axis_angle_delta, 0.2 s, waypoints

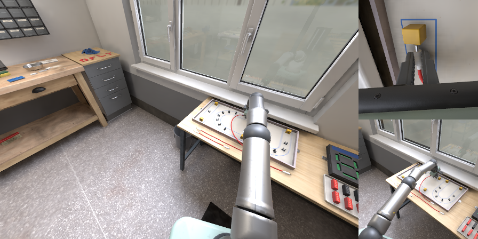R 846 -157 26, 37 -13 -92, -84 38 -39, 11. Base. Camera 14 170 658, 72 17 -67, 23 -97 0

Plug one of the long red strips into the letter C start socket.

position: 0.0 0.0 0.0; rotation: -0.13 -0.88 0.45 0.7; gripper: 0.0
base: 0.0 0.0 0.0
